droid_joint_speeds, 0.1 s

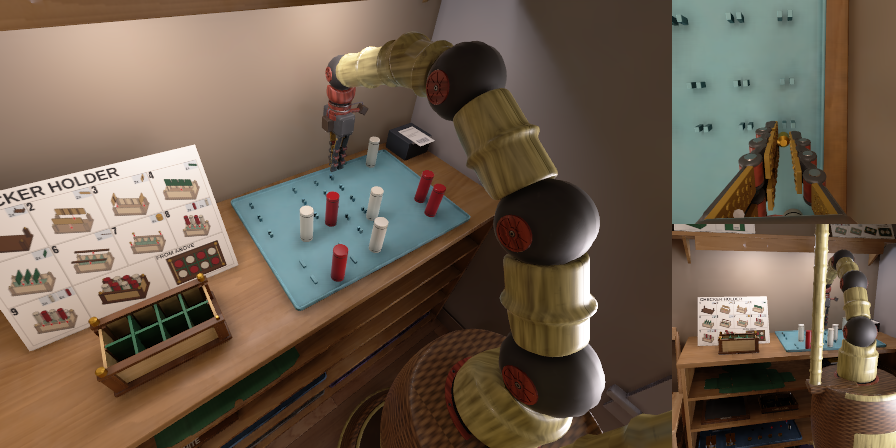R joints 4 35 19 60 0 66 -99, 767 -58 874, 1 0 -100, 100 7 1, 12. Torso joints 70. Base. Camera 58 383 1458, 58 -38 -72, -49 -87 7

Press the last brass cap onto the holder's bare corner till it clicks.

[-0.29, -0.55, 0.17, 0.54, 0.00, -0.15, 0.30, 1.00, 0.000, 0.000, 0.000, 0.00]
